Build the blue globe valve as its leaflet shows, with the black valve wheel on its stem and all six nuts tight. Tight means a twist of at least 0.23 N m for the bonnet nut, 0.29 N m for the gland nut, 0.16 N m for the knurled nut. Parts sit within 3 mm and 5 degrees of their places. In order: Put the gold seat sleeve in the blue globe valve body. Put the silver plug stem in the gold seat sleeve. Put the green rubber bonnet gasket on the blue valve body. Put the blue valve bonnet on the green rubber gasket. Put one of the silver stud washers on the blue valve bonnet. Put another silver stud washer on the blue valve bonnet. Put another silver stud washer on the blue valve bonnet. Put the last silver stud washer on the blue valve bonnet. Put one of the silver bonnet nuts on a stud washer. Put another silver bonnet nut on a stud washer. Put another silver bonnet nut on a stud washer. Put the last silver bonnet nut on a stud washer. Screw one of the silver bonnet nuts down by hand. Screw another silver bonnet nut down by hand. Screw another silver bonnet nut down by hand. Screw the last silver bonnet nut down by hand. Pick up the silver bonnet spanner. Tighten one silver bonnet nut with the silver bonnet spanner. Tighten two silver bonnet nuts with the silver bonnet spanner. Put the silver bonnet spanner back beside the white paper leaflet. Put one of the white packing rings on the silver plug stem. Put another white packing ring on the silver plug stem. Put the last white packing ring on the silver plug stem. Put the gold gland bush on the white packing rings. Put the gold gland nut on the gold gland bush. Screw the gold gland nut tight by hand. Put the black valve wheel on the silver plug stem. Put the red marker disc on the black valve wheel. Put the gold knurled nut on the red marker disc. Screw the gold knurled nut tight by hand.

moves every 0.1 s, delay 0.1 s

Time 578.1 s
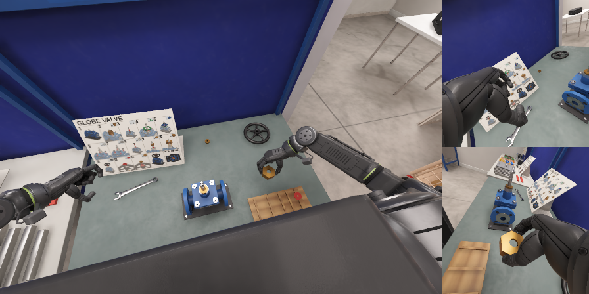C558 R546652315496593463401501515045t513510605i520567605m505567605r492535547l482535543e610592270 L409618290539592508488514402025t513487590i513434591m506464562r492467556l482467550e380566192 E487558

R445462484499481501500e484492542
R446463484499480501500e478493544
R445462484500480501500e472493546
R445463485500480501500e466492548
R443464485500481501500e459490550
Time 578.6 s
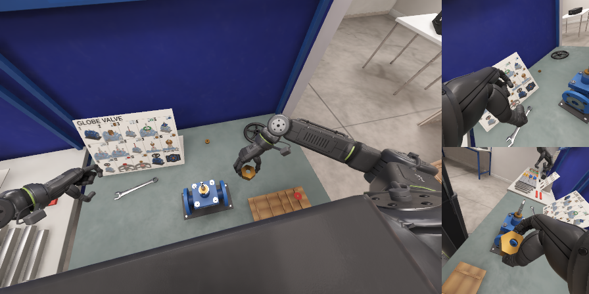C558 R523636308507593463401501485045t513510605i520567605m505567605r492535547l482535543e603589288 L409619290539592508488514402025t513487590i513434591m506464562r492467556l482467550e381566192 E487558

R442469485500481501500e452487551
R440474484500481501500e444483551
R441484485500481501500e440482546
R444495486500483500500e438484538
R454505489500487500500e447487527
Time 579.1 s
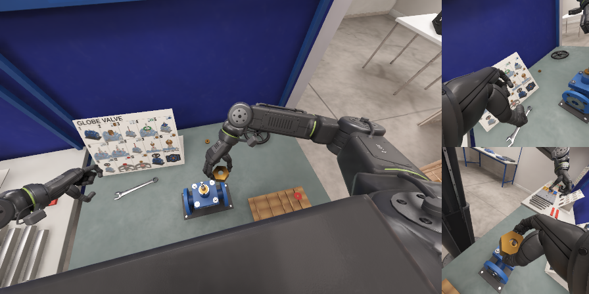C558 R497624302517593466410500457045t513510605i520567605m505567605r492535547l482535543e582583310 L409618290539592508488514402025t513487590i513434591m506464562r492467556l482467550e381566191 E487558

R468512492e462493515
R482513495e478498506
R492509497
R498504499
R499501500
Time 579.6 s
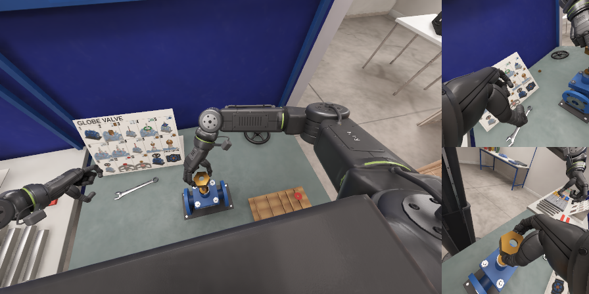C558 R484628298521592468416501446045t513510605i520567605m505567605r492535547l482535543e566580317 L410619290539592508488514402025t513487590i513434591m506464562r492467556l482467550e381566191 E487558

L501499499
hold
R501499499
hold
hold
